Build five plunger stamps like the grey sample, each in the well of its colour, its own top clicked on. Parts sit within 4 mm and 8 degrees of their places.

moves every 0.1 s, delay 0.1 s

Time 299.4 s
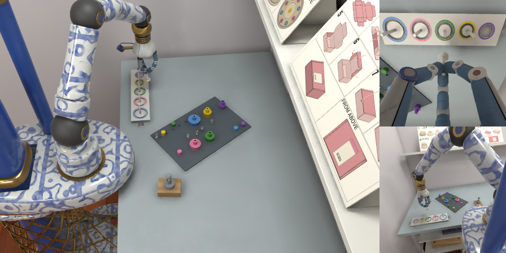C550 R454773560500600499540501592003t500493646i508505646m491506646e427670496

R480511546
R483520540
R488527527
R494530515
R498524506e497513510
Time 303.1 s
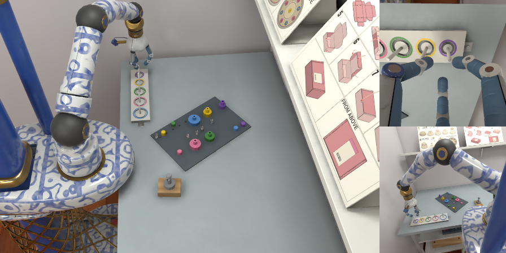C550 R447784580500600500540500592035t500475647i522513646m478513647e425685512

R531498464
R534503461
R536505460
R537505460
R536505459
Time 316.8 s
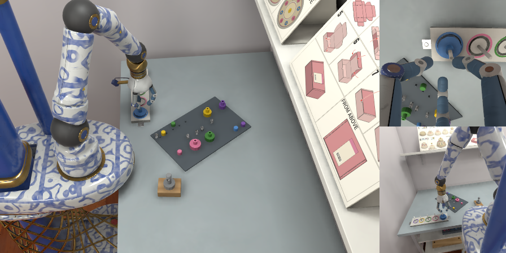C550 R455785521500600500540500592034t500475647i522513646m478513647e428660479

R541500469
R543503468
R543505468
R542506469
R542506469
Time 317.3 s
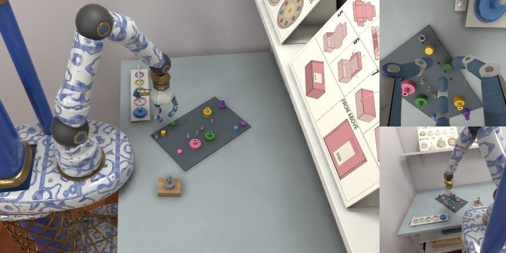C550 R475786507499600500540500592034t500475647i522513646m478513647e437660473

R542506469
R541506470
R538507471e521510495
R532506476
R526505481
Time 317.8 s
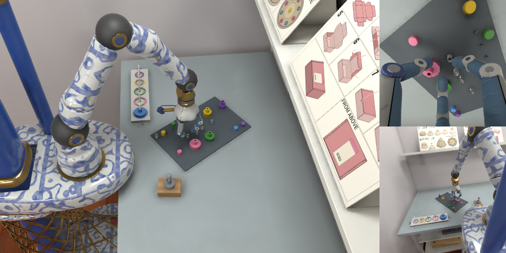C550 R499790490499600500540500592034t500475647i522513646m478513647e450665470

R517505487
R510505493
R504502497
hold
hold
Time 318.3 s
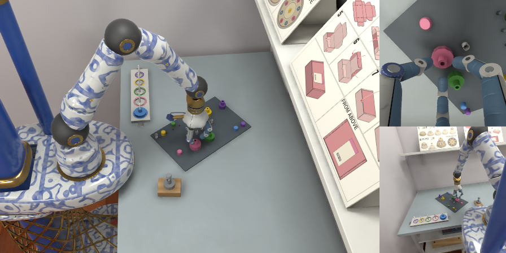C550 R505792485500600500540500592034t500475647i522513646m478513647e455668468

hold
R500508501t500503500i498499500m503498499
R500515500t500505500i496498500m505497499
R500515500m505497500
R500510500t500505500i496497500m504498500
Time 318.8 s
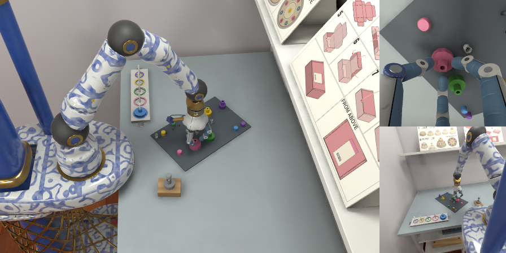C550 R505796485500600500540500592028t500478647i520512647m481511646e457669469

R499505500t500505500i496497500m504498500
R500502500t500505500i496497500m505497500
Rt500505500i496498500
Rt500505500i496498500m504497500
Rt500505500i496498500m505497500
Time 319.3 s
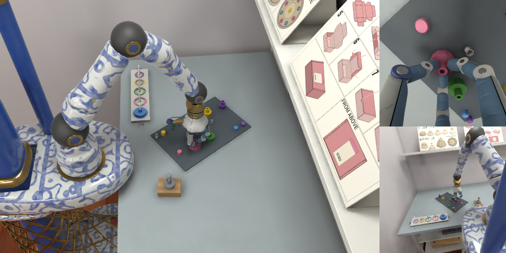C550 R505798485500600500540500592015t500485647i514508647m487508647e459671470

Rt500503500i496497500
Rt500503499i496498498m504498498
Rt500507496i491495495m509495494
R500499500t500511494i486493491m513492491
R499494500t500511494i486492491m514492491
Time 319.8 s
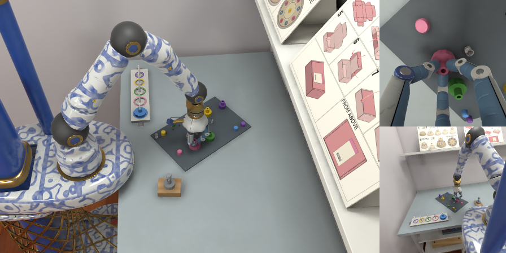C550 R505798485500600500540500592011t500487647i513507647m489506647e459671470

R497487502
R491478509
R484472517m513493493
R475471526
R468475533
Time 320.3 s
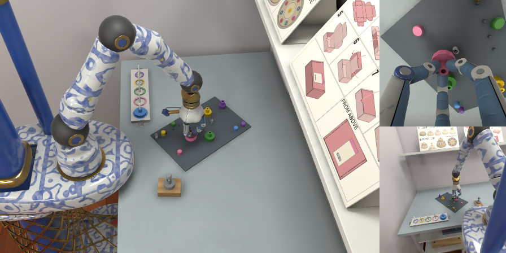C550 R500788490500600500540500591010t500488646i512507646m489506646e452666469

R464480537
R463484538
R462487539
R462489539
R461491539
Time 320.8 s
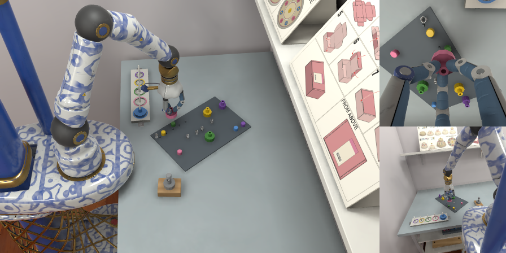C550 R480778510500600500540500591010t500488646i512507646m489506646e437660472

R461493540
R462496540
R461499539
R462503538
R465508536
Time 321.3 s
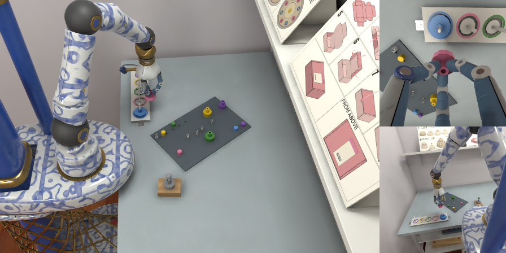C550 R459776530500600499540500591010t500488646i512507646m489506646e429659478

R472516528
R481520519
R490517510m513494493e498508515
R496512504
R499507500
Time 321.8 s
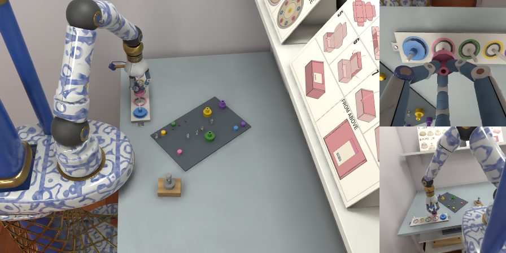C550 R448784542500600499540501592010t500488646i512507646m489506646e427664488

hold
hold
hold
R501500499
R501502499
R500505499
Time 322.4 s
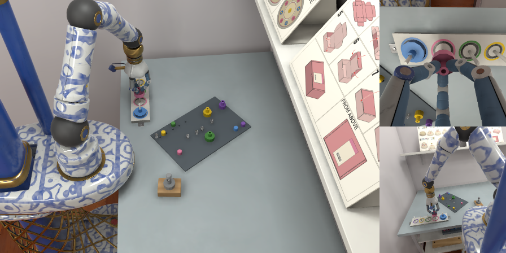C550 R449786542500600500540500592010t500488646i513507646m490506646e427665489

R499508499
R500512500
R500514500
R500514500
R500512500
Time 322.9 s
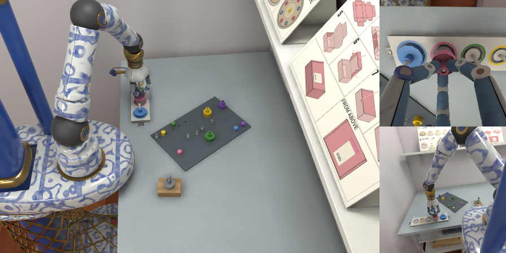C550 R448791541500600500540500592010t500488646i513507646m490506646e428667492

R500509500
R500507500
hold
R500501499
hold
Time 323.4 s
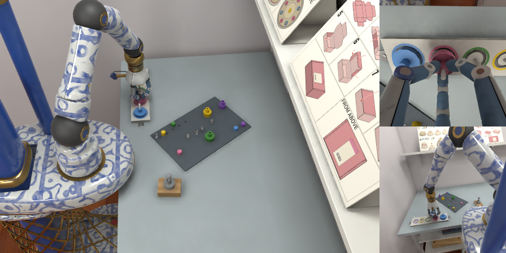C550 R448795542500600500540500592010t500488646i513507646m490506646e429669495

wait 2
R500500500
R501501500
R501502500
R500503500
R498502500
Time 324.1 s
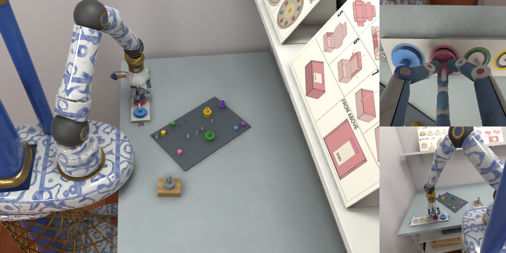C550 R449796541500600500540500592010t500488646i513507646m490506646e429670495

R497501500
R498502500
R501504500
hold
R501501500
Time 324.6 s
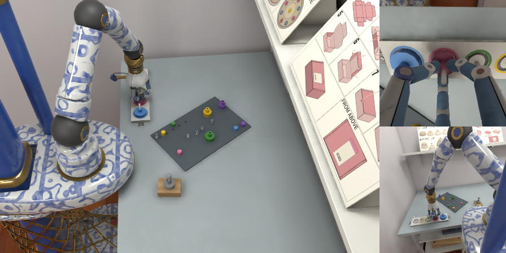C550 R448798541500600500540500592010t500488646i513507646m490506646e429670496

hold
hold
Rt500506497i491495495m509496495
R500499500t500501499i498499499m502499499
Rt500499500i501500500m499500500
Rt500499500i501501500m499501500
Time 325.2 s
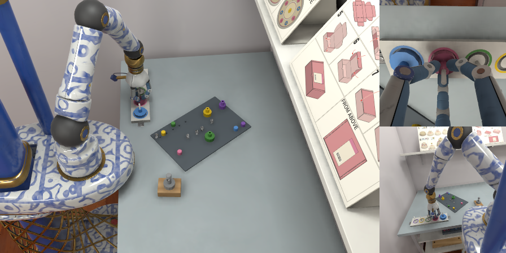C550 R448797541500600500540500592011t500487646i514508646m489507647e430670496

Rt500498500i501501500m498501500
Rt500498500i502501500m498501500
Rt500493500i506503500m493504500
Rt500490500i508505500m491505500
Rt500491500i506504500
hold
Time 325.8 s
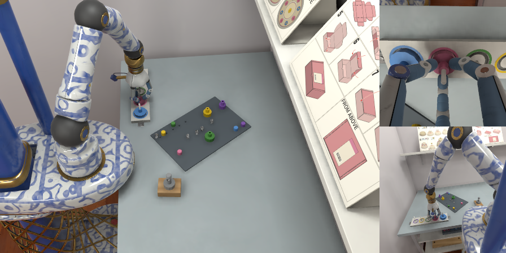C550 R448797542500600500540500592025t500480646i519510647m483510647e430670496

hold
R500494499
R500487499
R501479499
R503475498
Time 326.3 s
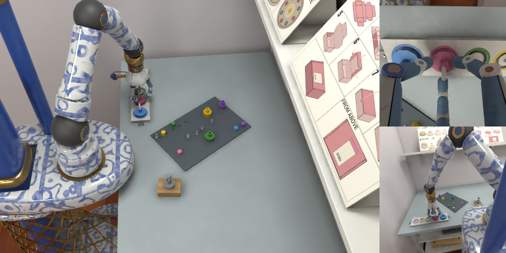C550 R448795541500600500540500592034t500475646i522513647m478513647e429669494

R511476493
R521482486
R533489478
R541495472
R545500469
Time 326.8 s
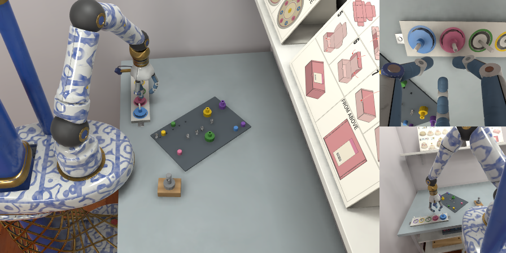C550 R457784536500600500540500592034t500475646i522513647m478513647e431664486

R546503469
R546505469
R545505469
R545505469
R545505469
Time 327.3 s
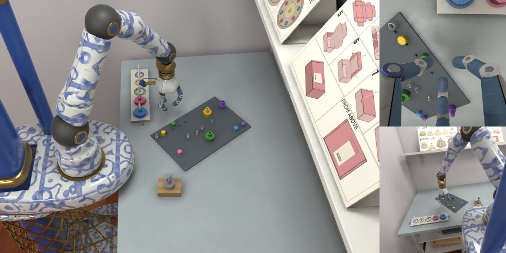C550 R481786520499600500540500592034t500475646i522513647m478513647e442665480

R545505469e522508493
R545505469e522510493
R544505470
R542506471
R536505476
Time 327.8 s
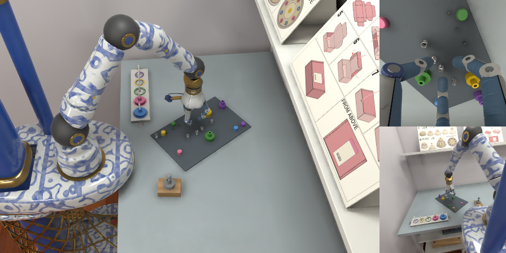C550 R505789503499600500540500592034t500475646i522513647m478513647e455670475

R529505481
R519505487
R511504492
R504502497
hold
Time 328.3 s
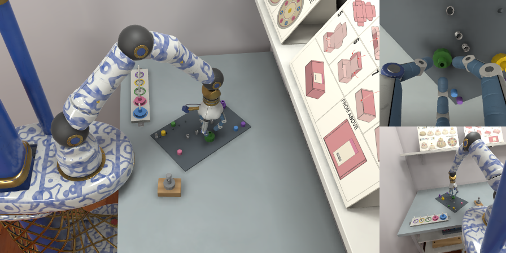C550 R519791494499600500540500592034t500475646i522513647m478513647e463675471

R500500500
hold
R500501500t500503500i497498500m503498500
R500507501t500505500i496497500m504497500
R500513501i496497500m504497500
R500514501t500505500i495497500m505497500
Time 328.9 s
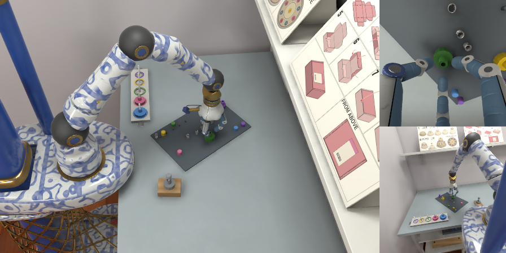C550 R519793494500600500540500592030t500477646i520512647m480512647e464676472

R500511500t500505500i495498500m505497500
R500506500t500505500i495498500m505497500
Rt500505500i495497500m505497500
Rt500505500i495497500m505497500
Rt500505500i495497500m505497500
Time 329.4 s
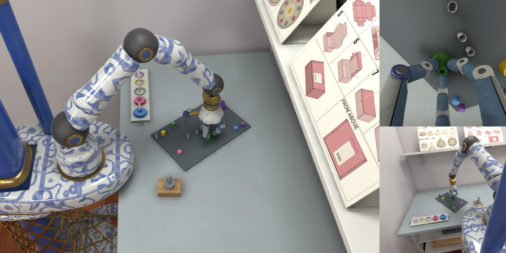C550 R519798495500600500540500592015t500485647i514508647m487508647e466678473

Rt500502499i497498498m503498498
Rt500505497i492495495m508495495
Rt500509494i487492491m513493491
Rt500511494i486492491m514492491
R499499500m514493492
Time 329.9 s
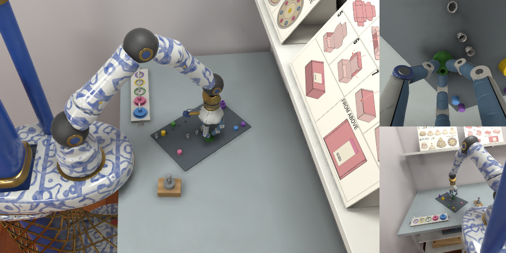C550 R519798495500600500540500592011t500487646i512507647m489506646e466678473

R498494501m513494493
R496488504
R486481512
R476478521
R467479529
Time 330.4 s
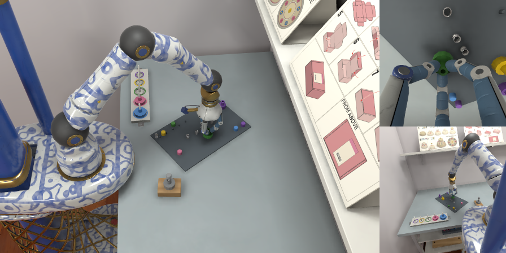C550 R518794496500600500540500592010t500487646i512507646m489505646e463675473

R461483534
R458486537
R458487538
R458488537
R458489537
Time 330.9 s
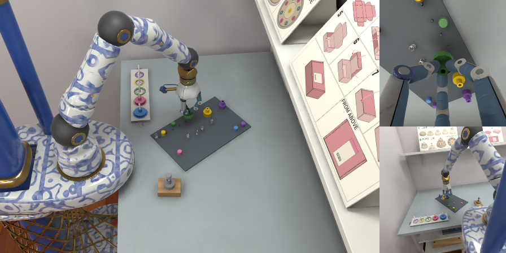C550 R496784515500600500540500592010t500487646i512507646m489505646e448667478

R458489537
R458489537
R458489537
R458489537
R458490537
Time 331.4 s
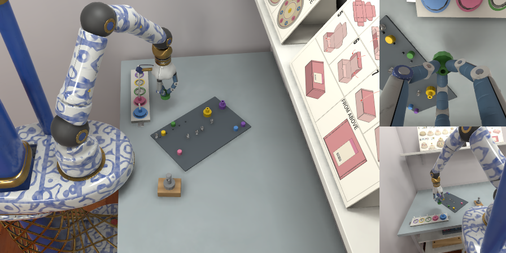C550 R476779532500600500540500592010t500487646i512507646m489505646e436664483

R458493537
R460500535i487492492m514495493
R464507532e486509520
R473516524
R482522515
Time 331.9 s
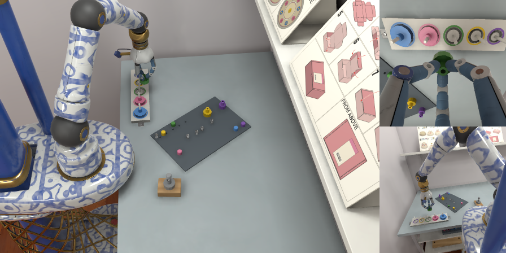C550 R452777553500600499540501591010t500487646i512507646m489506646e428667492

R492520507
R497514502
hold
hold
hold
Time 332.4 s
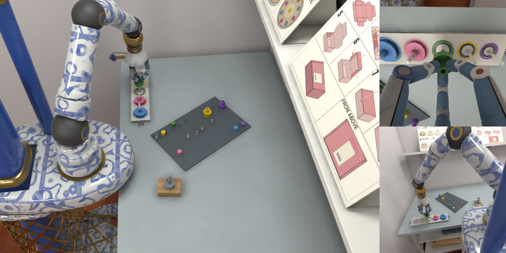C550 R447785557500600500540500592010t500487646i512507646m489506646e427671498

R500500500
hold
R500501499
R500503499
R500506499
R500508500
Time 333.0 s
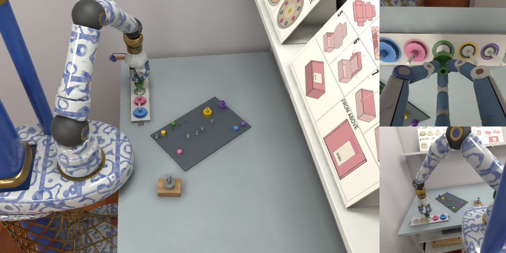C550 R447786557500600500540500592010t500487646i512507646m489506646e427671498

R500511500
R500513500
R499514500
R499513499
R500510500
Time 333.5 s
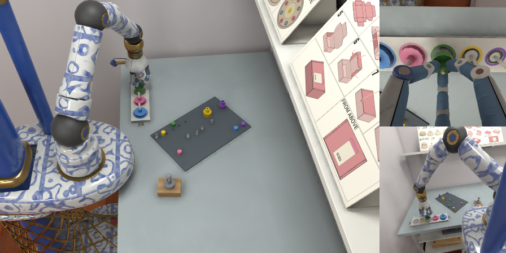C550 R447793557500600500540501592010t500487646i512507646m489506646e428674501

R500507500
hold
hold
hold
R500500500
R501501500
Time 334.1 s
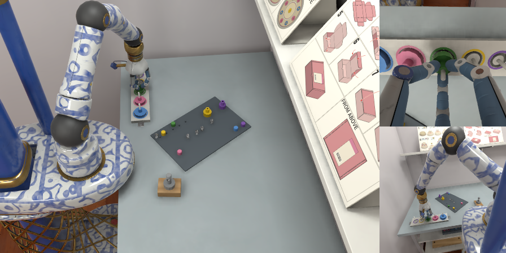C550 R447795557500600500540500592010t500487646i512507646m489506646e429676502

R501502500
R501502500
R499502500
R497501500
R497501500
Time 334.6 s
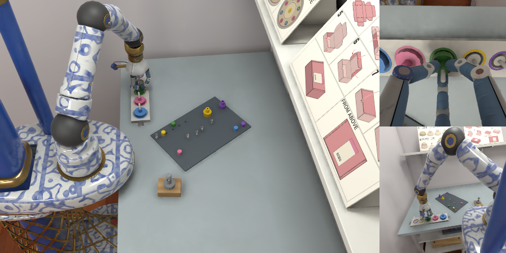C550 R447796557500600500540500592010t500487646i512507646m489506646e429676503

R500503500
R502504499
hold
hold
hold
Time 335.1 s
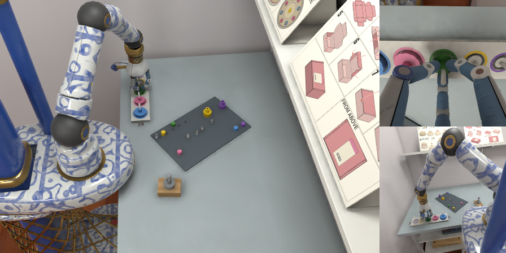C550 R447797557500600500540500592010t500487646i512507646m489506646e429677503

Rt500506497i490495495m508496496
R500499500t500501499i498499499m502499499
Rt500499500i501500500m499500500
Rt500499500i501501500m499501500
Rt500498500i502501500m499501500
Rt500498500m498501500
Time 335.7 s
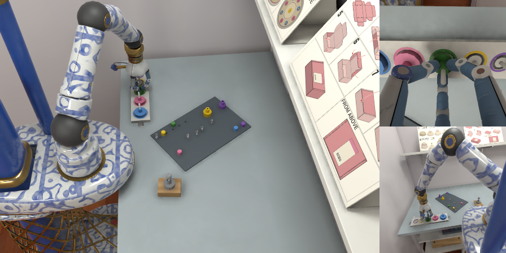C550 R447797557500600500540500592013t500485646i514507647m488507647e429677503

Rt500493500i506503500m493504500
Rt500491500i508504500m491505500
Ri507504500m492505500
Rt500495500
hold
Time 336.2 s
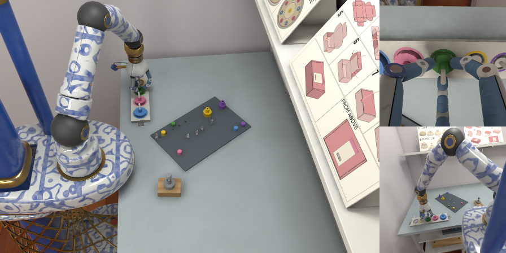C550 R447797557500600500540500592030t500477646i520511647m480511647e429677503

R500497500
R500491500
R500483500
R501476499
R508474496
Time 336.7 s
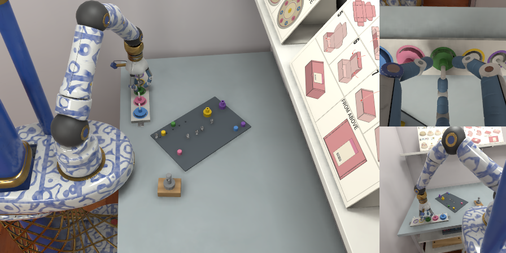C550 R447794557500600500540500592035t500475646i522512647m478513647e428675501

R520478492
R533486486
R544494481
R550499478
R552503477
